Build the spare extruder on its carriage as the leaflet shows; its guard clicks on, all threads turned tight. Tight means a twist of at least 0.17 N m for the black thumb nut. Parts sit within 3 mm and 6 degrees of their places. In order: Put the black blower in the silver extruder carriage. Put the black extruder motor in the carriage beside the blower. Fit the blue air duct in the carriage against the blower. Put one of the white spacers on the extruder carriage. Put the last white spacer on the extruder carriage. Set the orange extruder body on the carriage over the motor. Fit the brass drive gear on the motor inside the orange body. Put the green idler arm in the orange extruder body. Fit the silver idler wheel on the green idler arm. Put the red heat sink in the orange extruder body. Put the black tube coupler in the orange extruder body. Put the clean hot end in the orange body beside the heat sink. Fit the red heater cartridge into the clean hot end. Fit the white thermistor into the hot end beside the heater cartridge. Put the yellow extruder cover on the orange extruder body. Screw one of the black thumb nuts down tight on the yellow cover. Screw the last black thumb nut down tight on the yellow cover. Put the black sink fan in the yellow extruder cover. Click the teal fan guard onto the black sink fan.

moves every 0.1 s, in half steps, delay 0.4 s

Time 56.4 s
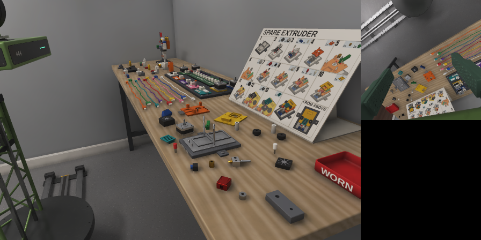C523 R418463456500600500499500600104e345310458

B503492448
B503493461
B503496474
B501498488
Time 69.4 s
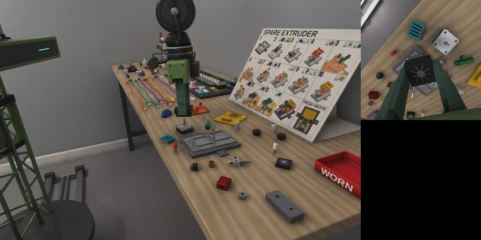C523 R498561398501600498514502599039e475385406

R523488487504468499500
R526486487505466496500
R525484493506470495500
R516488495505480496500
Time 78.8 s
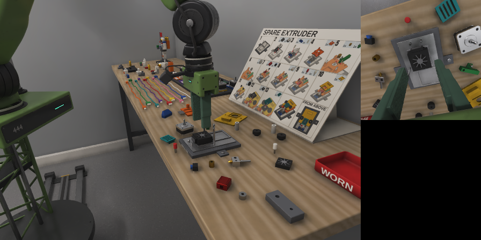C523 R508566391501600501466500594046e446407410

R468530563501486502500
R480536539500492500500
R490532520500496500500
R498522507
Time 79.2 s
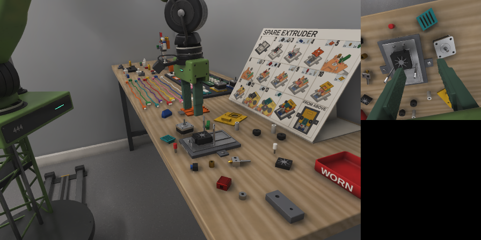C523 R502563404501600500457501590054e441402419

R500510500
R500502500
R500500500
hold
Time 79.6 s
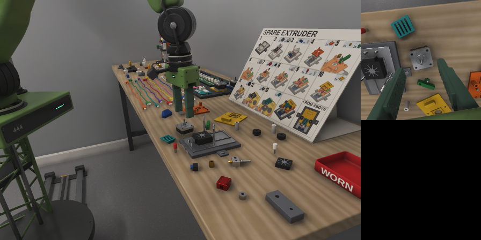C523 R497569414501600500451501587054e445403424

R500504500
R500516500
R502526499
R502530499
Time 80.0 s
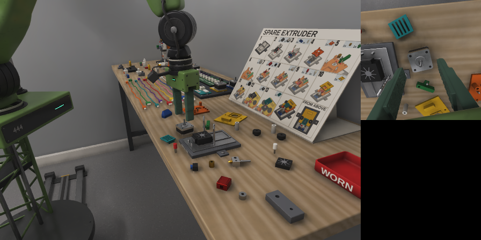C523 R497571414500600500451500587054e446404423

R500530500
R500528500
R500524500
R500522500
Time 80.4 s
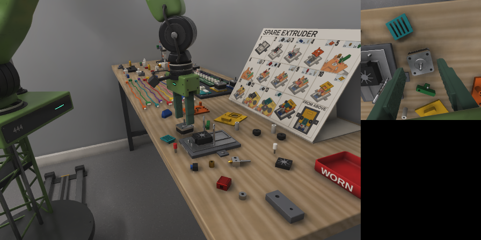C523 R497575414500600500451500587054e448406423

R500516500
hold
hold
R500500500500500500479
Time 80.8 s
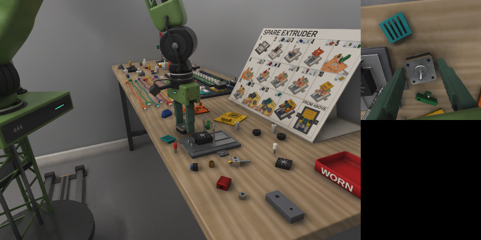C523 R497581414500600500451500587054e453410422

R500500500
hold
hold
hold
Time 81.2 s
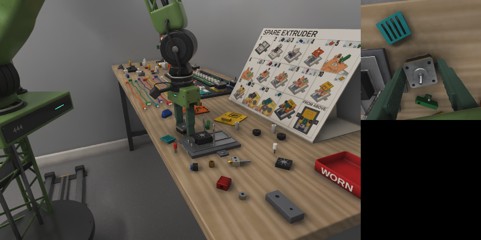C523 R497582414500600500451500587054e454412422

hold
hold
hold
R500478500
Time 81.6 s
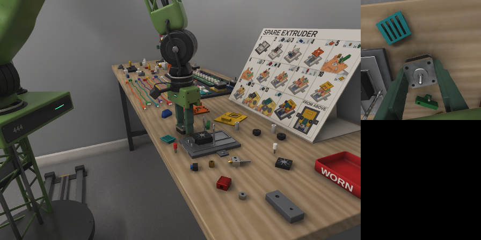C523 R497582414500600500451500587041e454412422

R500456500
R506436495500502500500
R520428487501504502500
R547424469504510499500
R575432449505516496500
R586458441506516498500
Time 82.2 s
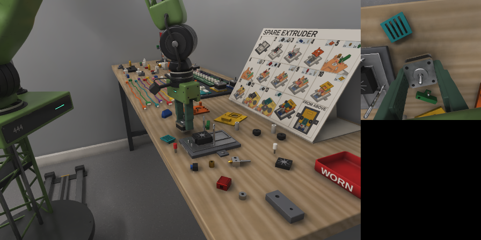C523 R497577414500600500451500587041e451409422

R581484444504516499500
R558514460503512498500
R533536477500508497500
R514558492
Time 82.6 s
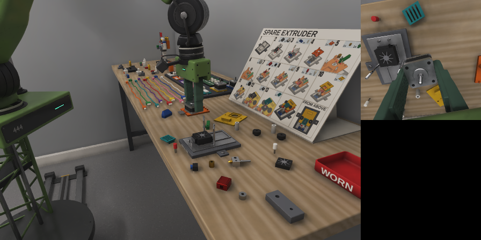C523 R507562407501600502458498591041e443403420

R504570499
R500558500
R500536500
R498516501
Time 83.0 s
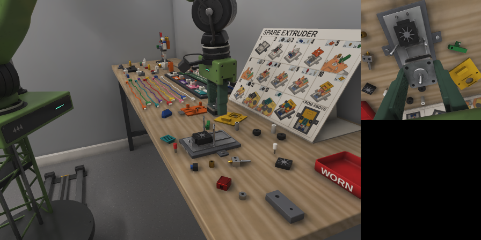C523 R520563398502600505466496594041e450409413

hold
hold
hold
hold
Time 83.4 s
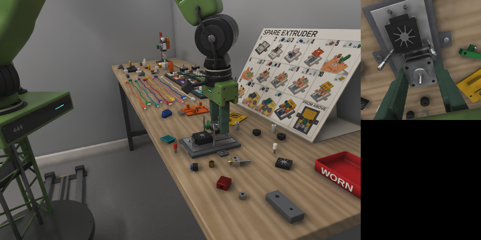C523 R521576397503600505466497594041e457417411

R500504500
R499506498
R499506498
R499502498
R498502497
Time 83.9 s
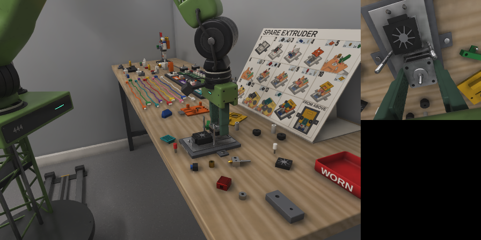C523 R521577398503600505466497594041e457417411

R496500495
R499502496498500501500
R499504498492500503500
R500504500492500503500
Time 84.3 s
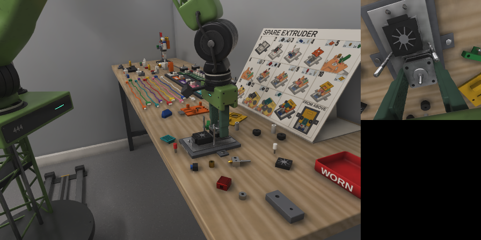C523 R521578397503600505466497594041e458418411

R500504503497500502500
R500502500498500501500
hold
hold
